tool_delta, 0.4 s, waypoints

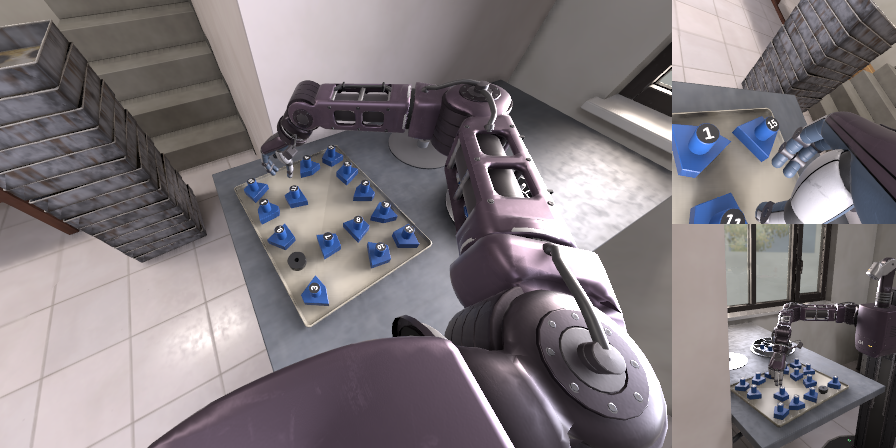R -138 406 415, 4 100 -2, -93 5 37, 31, tips 12 18 105, 20 61 105, 5 61 106, -9 34 55, -18 32 50. Base. Head -20 57. Camera 510, 0 84 54, 100 0 0

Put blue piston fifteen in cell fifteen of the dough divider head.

R522591513495498480499t500500500i500501500m500500500r500500500l500500500 B500500500
